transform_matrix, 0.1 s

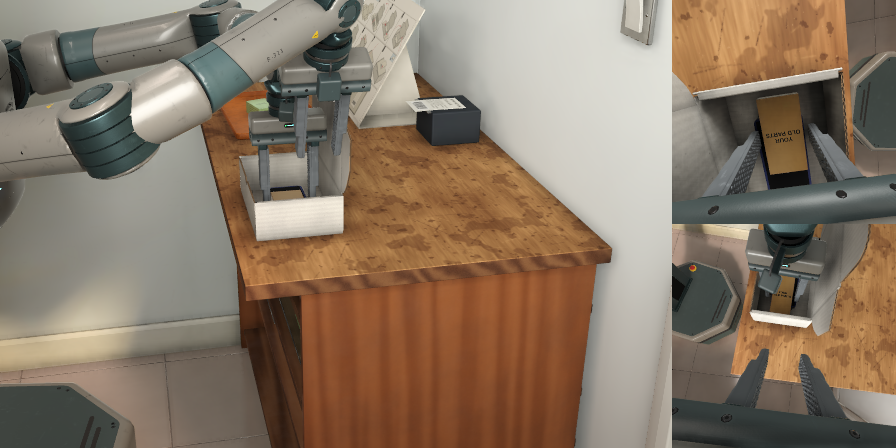R 680 -228 201, -7 37 -93, 99 17 0, 44. L 630 -52 34, 0 0 -100, -99 -15 0, 69. Base. Camera 658 -1579 682, 3 91 -41, 100 -4 0
right matrix: -0.153 0.986 -0.065 0.680 0.913 0.166 0.372 -0.228 0.377 -0.003 -0.926 0.201; gripper: 0.044
left matrix: 0.155 -0.988 -0.002 0.630 -0.988 -0.155 0.004 -0.052 -0.005 0.001 -1.000 0.034; gripper: 0.069
base: 0.000 0.000 0.000

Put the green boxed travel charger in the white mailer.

right matrix: -0.153 0.986 -0.065 0.680 0.914 0.166 0.370 -0.228 0.376 -0.003 -0.927 0.201
left matrix: 0.154 -0.988 -0.002 0.630 -0.988 -0.154 0.005 -0.051 -0.005 0.001 -1.000 0.063
